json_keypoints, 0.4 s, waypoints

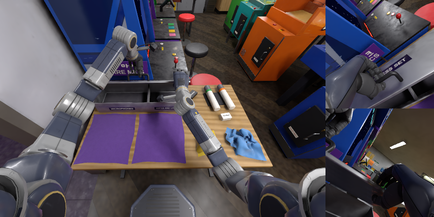R 671 -73 204, 76 1 -64, 64 0 76, 30, tips 15 24 125, 21 69 126, 4 69 126, -12 70 122, -27 72 109. L 677 124 236, -13 0 -99, -99 -1 13, 10, tips 14 -35 124, 20 -60 126, 4 -60 126, -13 -61 122, -28 -56 109. Base. Head 0 52. Camera 111 0 659, 61 0 -79, 0 -100 0
{"right": {"points": [579.1, -73.6, 281.1, 654.6, -72.7, 184.4, 687.1, -72.5, 223.0], "thumb": [15.0, 23.7, 124.7], "index": [21.0, 69.2, 125.5], "middle": [4.1, 69.2, 125.8], "ring": [-12.4, 69.6, 121.8], "little": [-27.4, 71.9, 109.0]}, "left": {"points": [692.5, 124.7, 354.8, 662.0, 124.4, 237.7, 692.2, 124.6, 233.8], "thumb": [14.4, -34.9, 124.2], "index": [20.1, -60.3, 125.9], "middle": [3.5, -60.4, 125.9], "ring": [-13.1, -60.6, 122.2], "little": [-27.8, -55.6, 108.9]}, "base": [0.0, 0.0, 0.000], "head": [0.001, 0.908]}

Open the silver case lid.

{"right": {"points": [579.4, -73.6, 281.3, 655.0, -72.7, 185.0, 686.7, -72.5, 222.4], "thumb": [15.0, 24.6, 124.7], "index": [21.0, 69.2, 125.8], "middle": [4.1, 69.1, 125.8], "ring": [-12.5, 69.6, 121.8], "little": [-27.3, 71.8, 109.0]}, "left": {"points": [691.1, 125.6, 355.2, 649.0, 124.8, 239.4, 703.7, 125.2, 232.7], "thumb": [14.4, -21.4, 124.0], "index": [20.6, -71.8, 125.0], "middle": [3.5, -72.4, 124.8], "ring": [-13.1, -73.0, 121.9], "little": [-28.7, -72.8, 108.9]}, "base": [0.1, 0.0, 0.000]}
